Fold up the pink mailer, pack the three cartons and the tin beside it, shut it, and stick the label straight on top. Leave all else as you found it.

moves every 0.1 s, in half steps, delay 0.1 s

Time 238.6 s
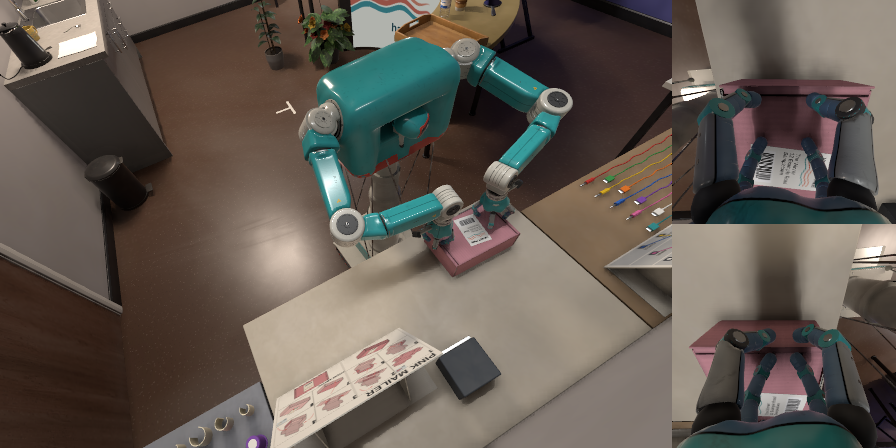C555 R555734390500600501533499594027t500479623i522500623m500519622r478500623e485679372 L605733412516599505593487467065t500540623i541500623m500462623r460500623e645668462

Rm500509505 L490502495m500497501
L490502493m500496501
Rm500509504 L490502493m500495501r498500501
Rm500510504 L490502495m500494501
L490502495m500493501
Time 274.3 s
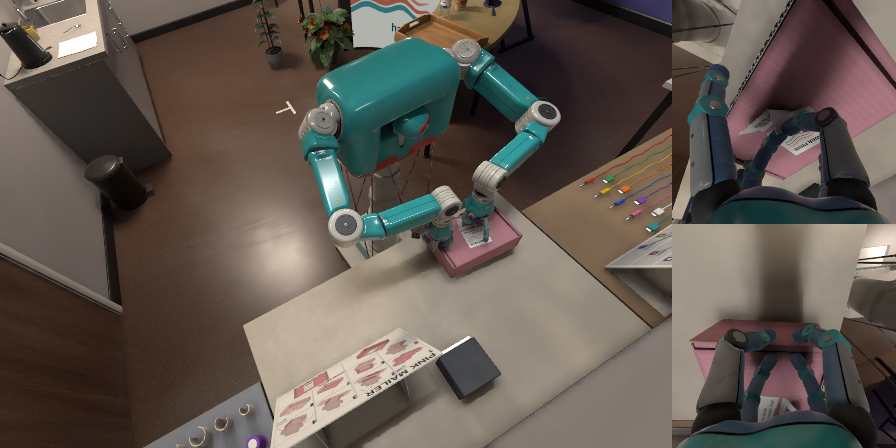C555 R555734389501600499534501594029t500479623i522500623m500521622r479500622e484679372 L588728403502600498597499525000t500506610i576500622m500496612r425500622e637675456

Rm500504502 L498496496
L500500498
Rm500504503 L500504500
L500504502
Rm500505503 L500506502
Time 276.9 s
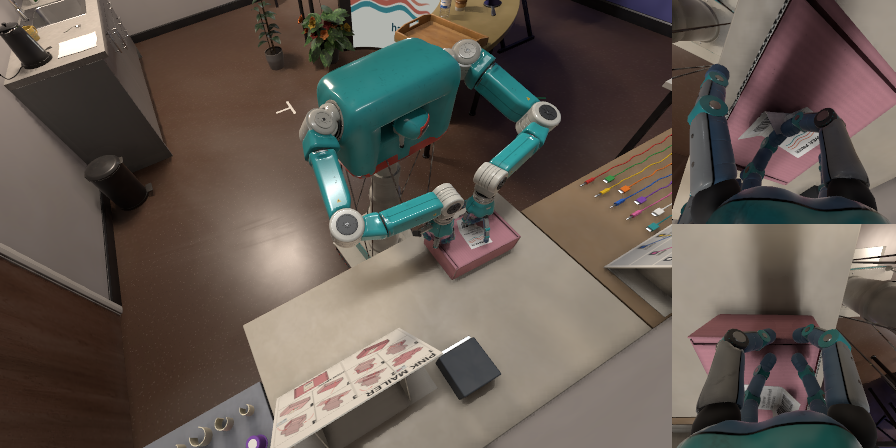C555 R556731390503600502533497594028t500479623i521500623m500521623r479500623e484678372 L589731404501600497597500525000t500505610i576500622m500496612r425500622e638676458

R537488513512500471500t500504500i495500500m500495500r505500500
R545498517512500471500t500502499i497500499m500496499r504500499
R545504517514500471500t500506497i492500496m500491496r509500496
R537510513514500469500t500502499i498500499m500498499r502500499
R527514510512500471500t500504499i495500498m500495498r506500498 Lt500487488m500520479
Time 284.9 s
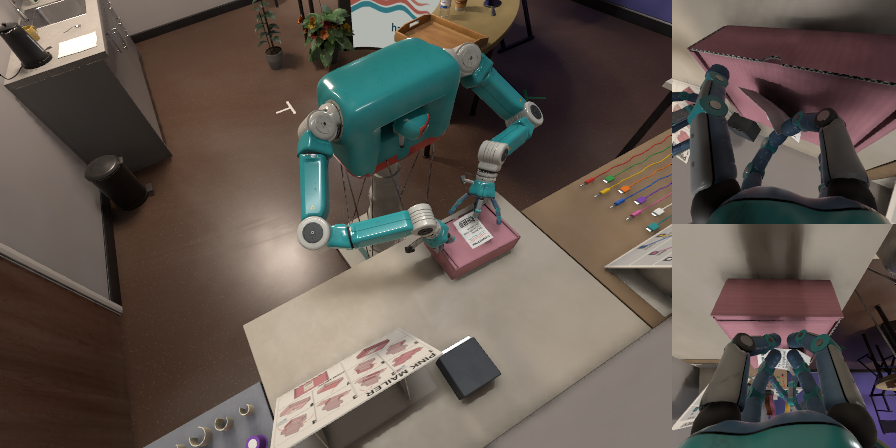C555 R558725385542588520525468591014t500486623i514500623m500514623r487500623e463684372 L589728407479581445528559576000t500506610i576500622m500497611r425500622e646699490

L502512502498494500500
L502512502498494502500
L502510504498494502500
L502508504498496500500
L500504502
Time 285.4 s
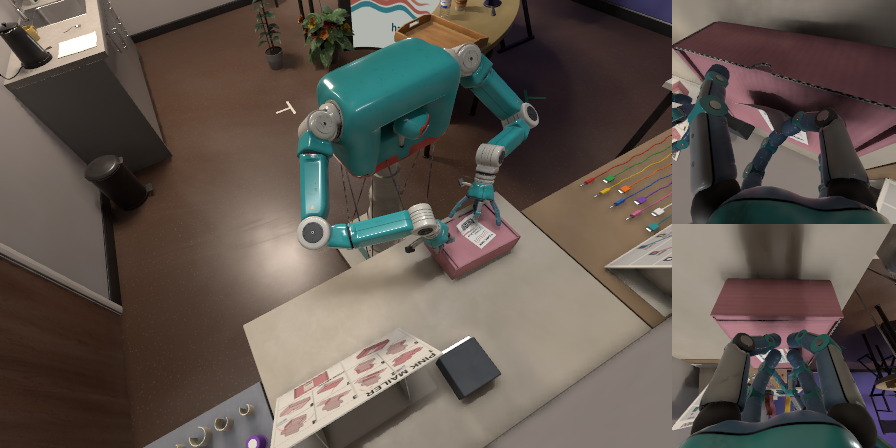C555 R558725385542588520525468591014t500486623i514500623m500514623r487500623e463684372 L590732408482580443524560576000t500506610i576500622m500497611r425500622e645702493

hold
R500498500
hold
hold
L500498496500506500500
L500494494500512500500
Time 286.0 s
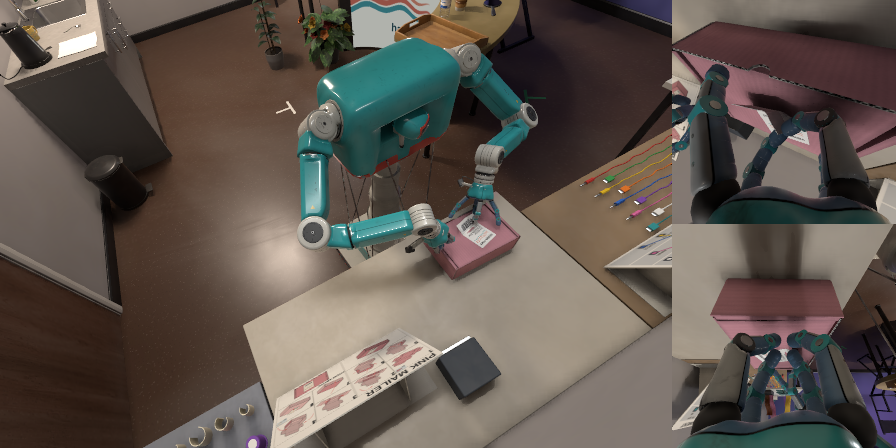C555 R558725385542588520525468591014t500486623i514500623m500514623r487500623e463684372 L590732408482580443524560576000t500506610i576500622m500497611r425500622e645703493

L501494492500514500500
L499492492498514500500
L499494492498514500500
L500498494500516500500
L500498494500516500500e511480491
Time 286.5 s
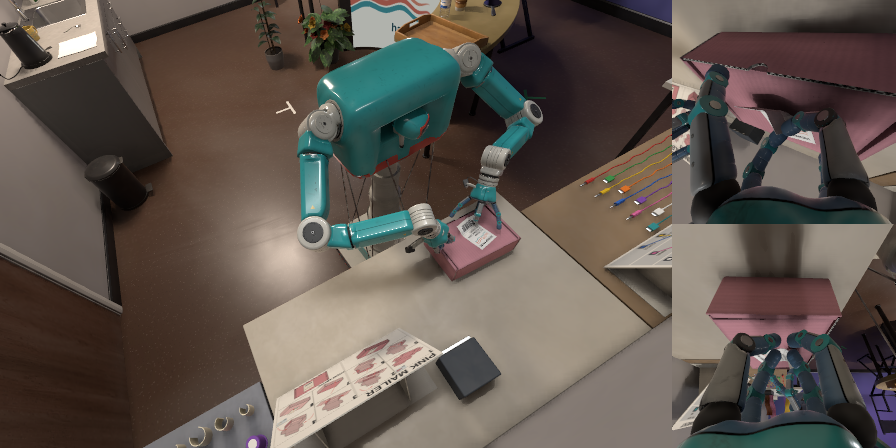C555 R558725385542588520525468591014t500486623i514500623m500514623r487500623e463684372 L590732406474580445534560572000t500506610i576500622m500497611r425500622e647700492

L501496492500514500500
hold
hold
hold
R509508509500506500500t500491500i509500500m500509500r491500500
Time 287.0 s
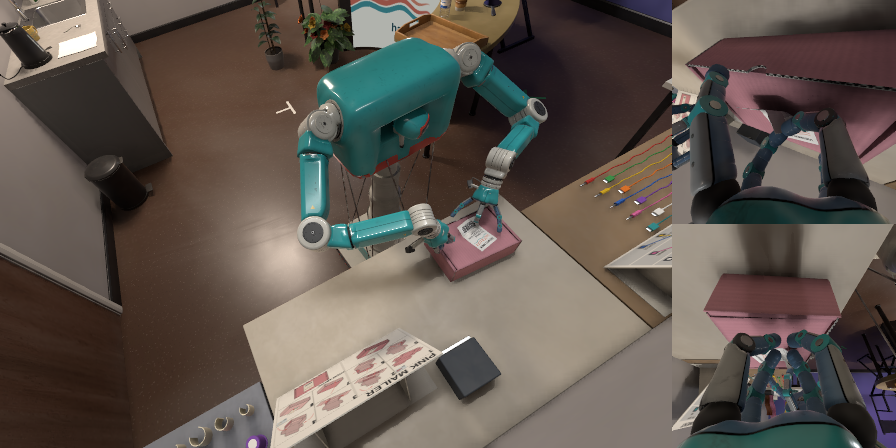C555 R558725385542588520525468591014t500486623i514500623m500514623r487500623e463684372 L590731405470580448540560569000t500506610i576500622m500497611r425500622e649696490

R517518513502512500500t500487500i513500500m500513500r487500500
R519520513
R519518513
R513516511
R508514507
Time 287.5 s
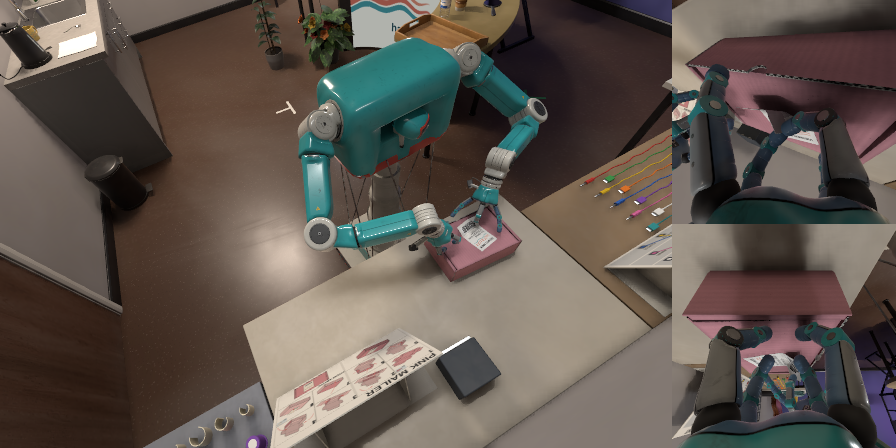C555 R562730388543588518530467589039t500474623i526500623m500526623r474500623e467687374 L590731405470580448539560569000t500506610i576500622m500497611r425500622e649696490

R504512502
R502510502
R502512504t500498501
R502512504t500497502
R502512504 L498496500
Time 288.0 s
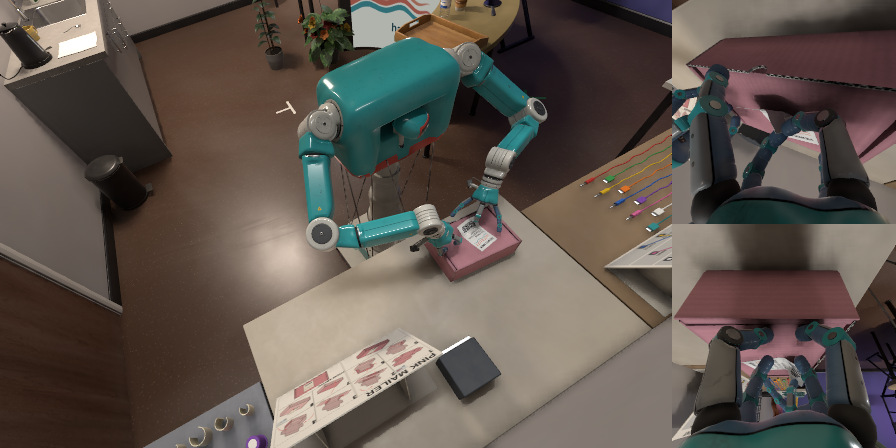C555 R563732388544588517530467590037t500476621i525500622m500527623r474500623e468689374 L590731405470580448540560569000t500506610i576500622m500497611r425500622e649696490

Rt500495503i502500501 L498492500
L498488498
Rt500494503 L498488498
Rt500493504i503500502 L498488498
Rt500492504 L496488496
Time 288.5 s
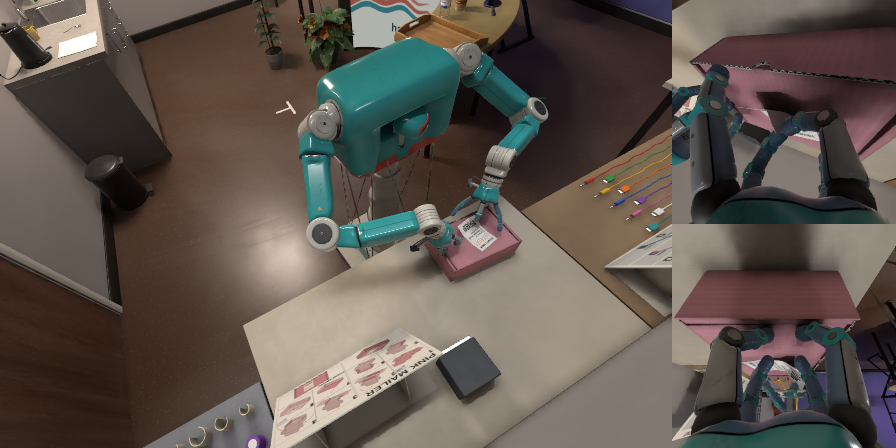C555 R563732388543588517530468590037t500477622i525500622m500527623r474500623e469689374 L590730405470580448540560569000t500506610i576500622m500497611r425500622e649696490

Rt500491504 L496488496
Ri504500502 L496488496
Rt500490503 L494488496
Rt500489503 L494488496
Rt500488503
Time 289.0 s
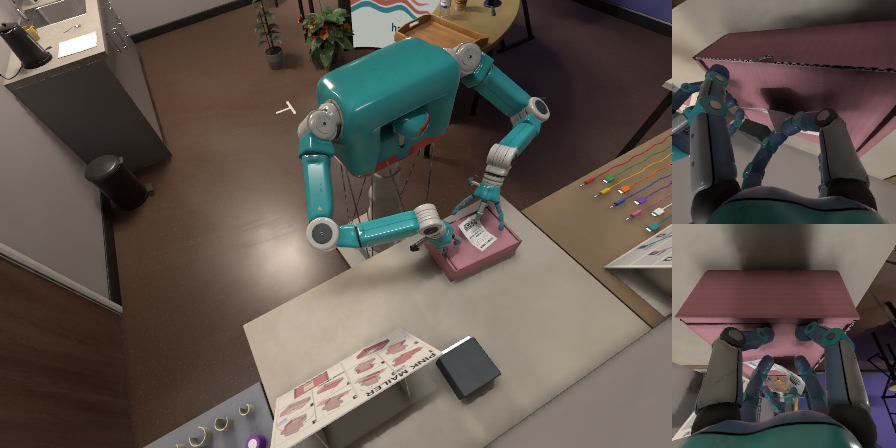C555 R563732388543589517531468590037t500477623i525500623m500527623r474500623e468688374 L590728404471580448540560569000t500506610i576500622m500497611r425500622e649695489

Ri505500501
Rt500488503
Rt500487503
Ri506500502
Rt500487504 L496492498
Rt500486504 L496486496
R500514502 L498484496
